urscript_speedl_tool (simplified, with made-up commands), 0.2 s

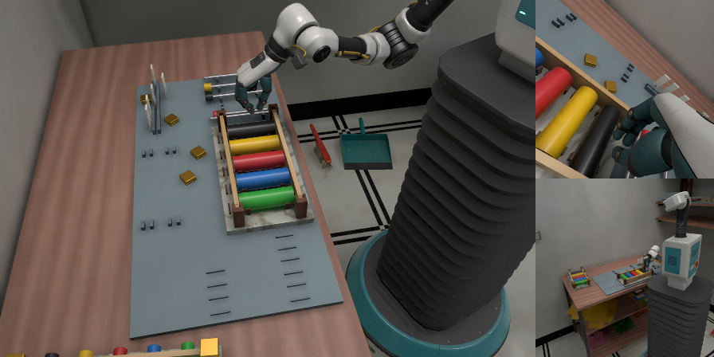R -37 690 886, 1 100 2, -98 2 -19, 6, tips 15 37 124, 24 57 125, 6 58 125, -10 41 64, -21 39 58. Base. Camera 1621, -1 73 68, 100 1 0

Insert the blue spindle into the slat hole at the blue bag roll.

speedl(in_tool([-0.056, 0.007, 0.036, 0.11, -0.04, -1.15]), a=5)
rq_move(214)
set_thumb([0.000, 0.000, 0.000])
set_index([0.000, 0.000, 0.000])
set_middle([0.000, 0.005, 0.000])
set_ring([0.000, -0.003, 0.005])
set_little([-0.004, 0.003, 0.006])
set_base([0.000, 0.000, 0.00])
